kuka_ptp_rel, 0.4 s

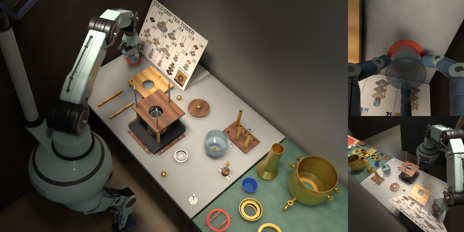R joints -30 65 57 -4 53 -39, 553 335 793, 0 0 -100, 33 94 0, 56, tips 0 -36 146, 31 18 146, -31 18 146. Torso joints 290. Base. Camera -285 -796 2256, 40 39 -83, 70 -71 1

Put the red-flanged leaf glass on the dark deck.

PTP_REL {A1 0.08, A2 -2.28, A3 2.17, A4 0.02, A5 0.07, A6 -0.10}
GRIP(40.1)
SET_index({index_x -1.5, index_y -1.3, index_z -0.3})
SET_middle({middle_x 1.4, middle_y -0.4, middle_z -0.3})
